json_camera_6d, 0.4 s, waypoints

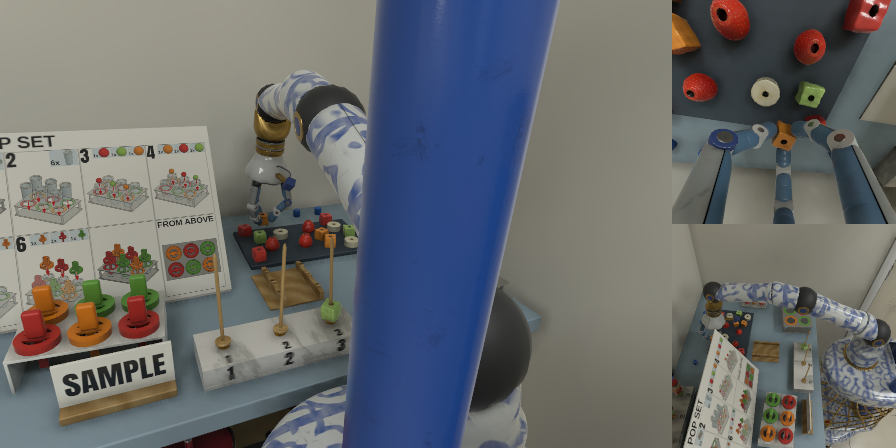R -163 -19 1005, -16 88 45, -98 -10 -17, 22, tips 0 -18 146, 16 9 146, -18 10 146. Base. Camera 438, 5 -92 -40
{"arm": {"position": [-0.163, -0.019, 1.005], "rotation": [0.103, 0.474, -0.875, -0.981, -0.096, -0.168], "gripper": 0.022, "thumb": [0.000, -0.018, 0.146], "index": [0.016, 0.009, 0.146], "middle": [-0.018, 0.010, 0.146]}, "base": [0.000, 0.000, 0.000]}

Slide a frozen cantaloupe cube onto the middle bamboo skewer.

{"arm": {"position": [-0.152, -0.068, 0.937], "rotation": [-0.042, 0.450, -0.892, -0.988, -0.150, -0.029], "gripper": 0.007, "thumb": [0.000, -0.017, 0.146], "index": [0.011, 0.007, 0.145], "middle": [-0.014, 0.009, 0.145]}, "base": [0.000, 0.000, 0.000]}
